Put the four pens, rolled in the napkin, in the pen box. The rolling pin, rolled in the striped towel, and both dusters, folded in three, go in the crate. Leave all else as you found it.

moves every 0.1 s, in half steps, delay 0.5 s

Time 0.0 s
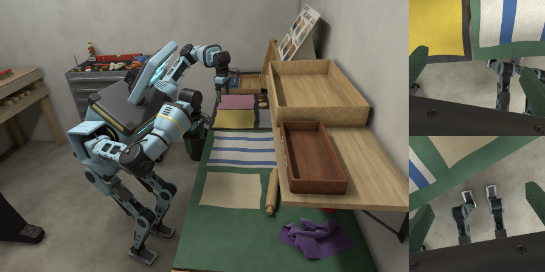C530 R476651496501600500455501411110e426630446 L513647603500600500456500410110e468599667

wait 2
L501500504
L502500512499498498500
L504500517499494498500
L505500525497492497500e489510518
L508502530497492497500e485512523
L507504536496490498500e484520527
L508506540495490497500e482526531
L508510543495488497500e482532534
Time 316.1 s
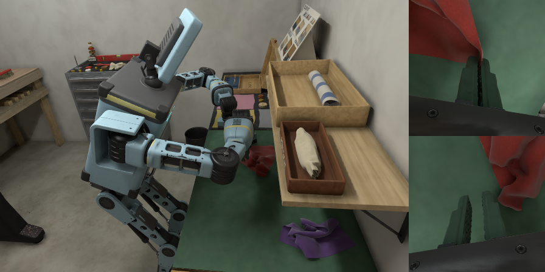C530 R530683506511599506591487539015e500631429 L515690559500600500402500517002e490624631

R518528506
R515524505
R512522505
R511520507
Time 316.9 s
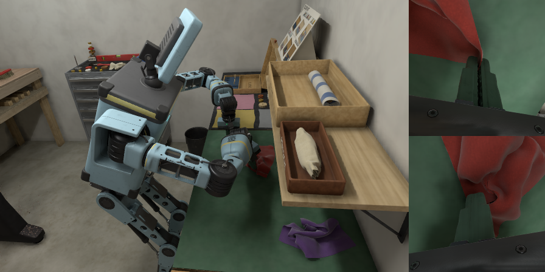C530 R541697508532593519580463547000e497639425 L515690559500600500402500517002e490624631

hold
R497508497
R493506495
R486506493500506500500
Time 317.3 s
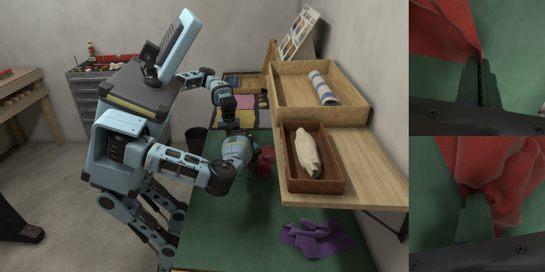C530 R542698509533593519580462547000e497640427 L515690559500600500402500517002e490624631

R480506488500510500500
R471506485501514502500
R464506483500516503500
R460506481498516501500
R458506481498518501500
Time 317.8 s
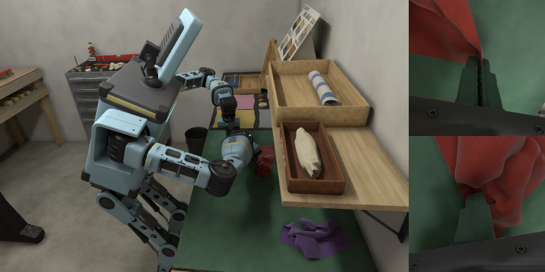C530 R541698509533593519580462546000e497640426 L515690559500600500402500517002e490624631

R456506482500518503500e494506487
R456506482500518503500
R459506483498518501500
R462506483498518501500
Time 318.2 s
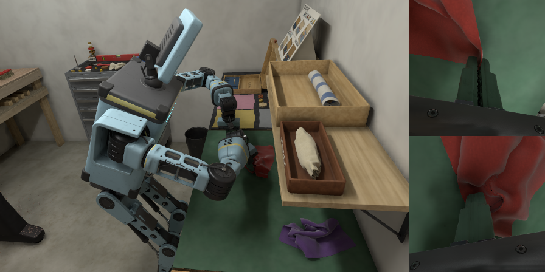C530 R535698506535592516584462538000e495642422 L515690559500600500402500517002e490624631

R469506485498516501500
R477506488500514503500
R486506493500510503500
R492506497
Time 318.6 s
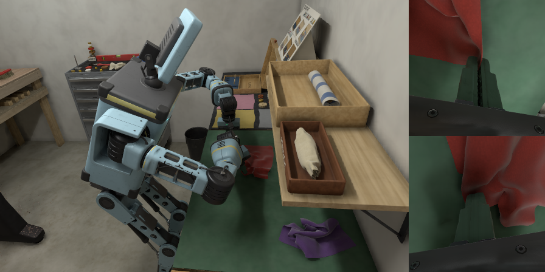C530 R527698503537592512588462526000e494644420 L515690559500600500402500517002e490624631

hold
hold
hold
hold
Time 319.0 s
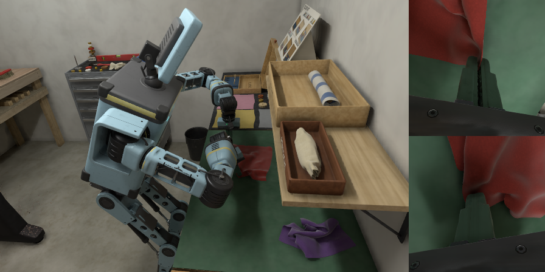C530 R521698500538592508591462517000e493645419 L515690559500600500402500517002e490624631

R499500498
R499494498498500504514
R500492500498500510513
R501496502496498517500
R505500503495498525500
R508500503495498531505
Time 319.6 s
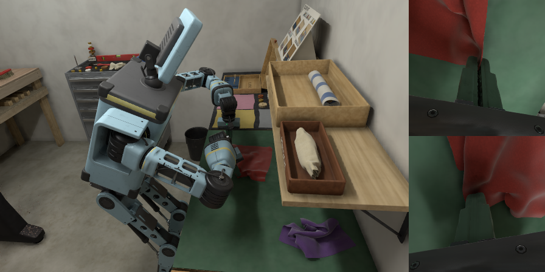C530 R521698500537592507591462516000e493645419 L515690559500600500402500517002e490624631

R508500503493498532500
R508500503495496531509
R505500503495496525500
R503500503497498518500
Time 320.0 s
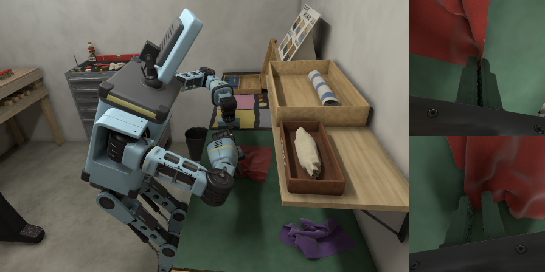C530 R521697500526596505595473518013e494644421 L515690559500600500402500517002e490624631

R501506502
R500512500500500503500
R500514500
R500510500
